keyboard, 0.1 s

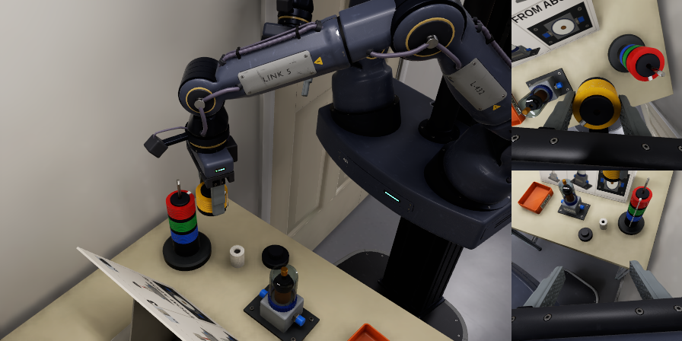R 57 523 864, -17 79 -59, -96 0 28, 86. L -74 598 618, 0 100 0, -39 0 92, 55. Base. Camera 1622, 0 66 75, 100 -1 0

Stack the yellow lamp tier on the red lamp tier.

L> a5 r8 w3 q6 x6
